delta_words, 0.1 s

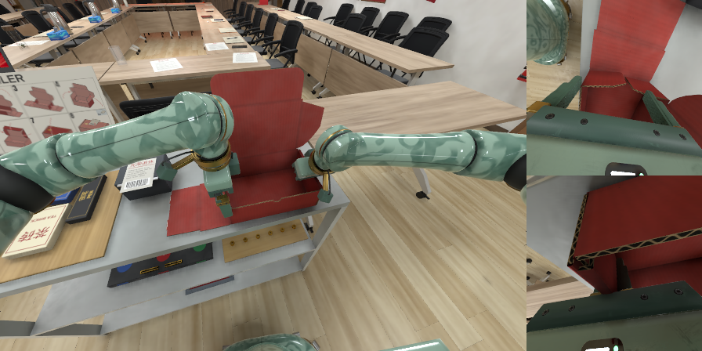R 127 412 365, -12 89 44, -97 -1 -24, 9. L -98 350 262, -3 99 11, -27 -11 96, 110. Base. Head -8 48. Camera 437, 0 75 67, 100 0 0

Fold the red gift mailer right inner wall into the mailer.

R down 16 tipaway 0 close 1 L down 7 away 2 cw 1 close 9 B500500500
